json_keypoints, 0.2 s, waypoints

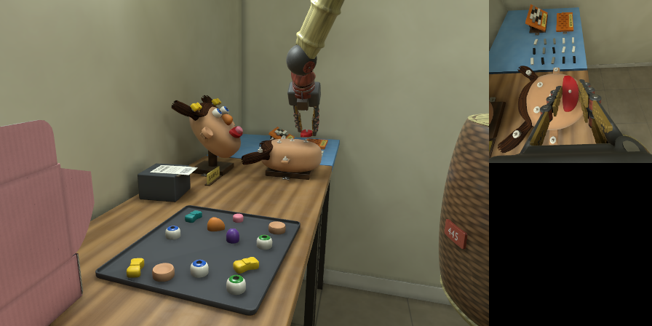R 368 -632 168, -17 -63 -76, -96 26 1, 36. Camera 533 557 360, 3 -97 -26, -100 -4 0
{"arm": {"points": [389.2, -557.1, 259.4, 395.2, -639.8, 168.2, 341.2, -625.1, 168.5]}}

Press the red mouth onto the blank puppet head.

{"arm": {"points": [388.8, -558.1, 249.4, 390.2, -638.8, 157.6, 345.7, -627.2, 158.3]}}
